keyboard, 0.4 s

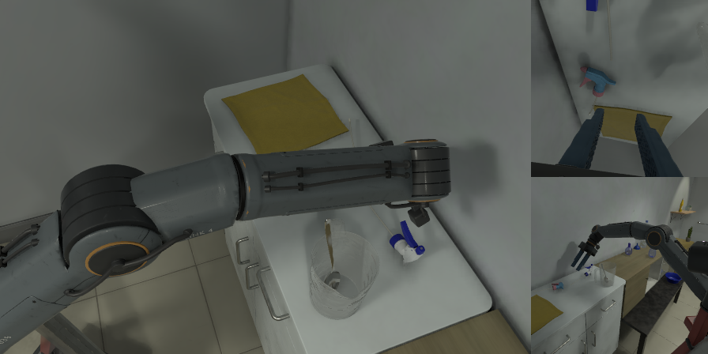R 192 716 597, -12 75 65, -96 9 -28, 45. Camera 869, 0 78 62, 100 0 0

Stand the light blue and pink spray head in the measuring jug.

> d26 f67 w75 i2 e9 j2
